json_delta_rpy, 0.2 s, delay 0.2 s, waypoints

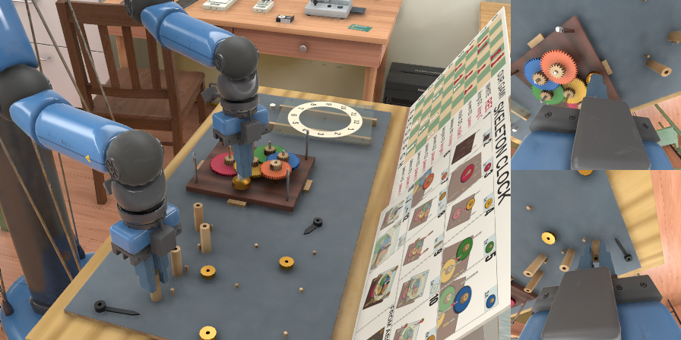R 473 -414 53, 1 0 -100, -34 -94 0, 15. L 519 -116 77, 7 -5 -100, -64 -77 0, 0. Base. Camera 822 -965 685, -26 79 -56, 95 31 0

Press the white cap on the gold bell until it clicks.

{"right": {"position": {"x": 2.8, "y": -0.8, "z": -1.7}, "rotation": {"roll": 0.0, "pitch": 0.1, "yaw": 0.1}, "grip": 0.00}, "left": {"rotation": {"roll": -0.2, "pitch": -0.3, "yaw": -0.3}}, "base": {"forward": 0.6, "left": 0.2, "turn_left": 0.0}}
